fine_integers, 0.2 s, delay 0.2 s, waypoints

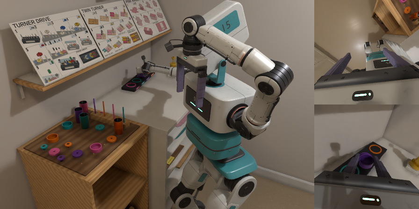R 23 -976 72, -19 -85 -50, -98 22 0, 57. L 275 133 425, 0 0 -100, 0 -100 0, 128. Base. Camera 755 893 876, -37 -80 -48, -91 42 0
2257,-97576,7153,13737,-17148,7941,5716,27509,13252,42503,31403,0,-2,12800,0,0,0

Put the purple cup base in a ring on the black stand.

1868,-100730,6341,13716,-17132,7995,4657,27521,13342,42484,31405,0,-5,12800,106,-2,7
